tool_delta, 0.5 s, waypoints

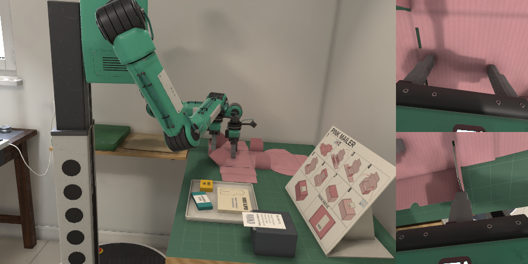R 93 488 1404, -1 100 -1, -6 -1 -100, 0. L 208 562 1555, 7 100 -1, -19 0 -98, 96. Base. Camera 577, 1 29 96, 100 -5 0

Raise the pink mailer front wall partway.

R550501504500501500500 L496501513500500501501 B500500500
